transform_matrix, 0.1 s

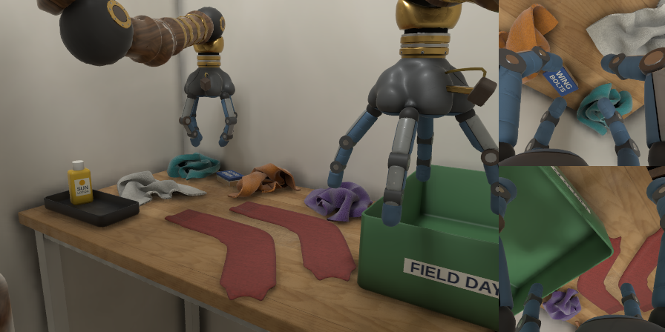R 417 -383 162, 0 0 -100, 0 100 0, 195, tips 0 -110 179, 109 0 179, 0 109 179, -109 0 179. L 688 166 143, -1 0 -100, -97 22 1, 74, tips 0 47 179, 47 0 179, 0 -47 179, -48 0 179. Base. Camera -181 -480 339, 83 50 -25, 52 -86 0
right matrix: -1.000 0.000 -0.002 0.417 0.000 1.000 0.002 -0.383 0.002 0.002 -1.000 0.162; gripper: 0.195; thumb: 0.000 -0.110 0.179; index: 0.109 0.000 0.179; middle: 0.000 0.109 0.179; ring: -0.109 0.000 0.179
left matrix: -0.224 -0.975 -0.008 0.688 -0.975 0.224 0.003 0.166 -0.001 0.008 -1.000 0.143; gripper: 0.074; thumb: 0.000 0.047 0.179; index: 0.047 0.000 0.179; middle: 0.000 -0.047 0.179; ring: -0.048 0.000 0.179
base: 0.000 0.000 0.000

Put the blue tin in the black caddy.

right matrix: -1.000 0.000 -0.001 0.417 0.000 1.000 0.001 -0.382 0.001 0.001 -1.000 0.162
left matrix: -0.324 -0.946 0.004 0.702 -0.946 0.324 0.001 0.159 -0.002 -0.003 -1.000 0.140
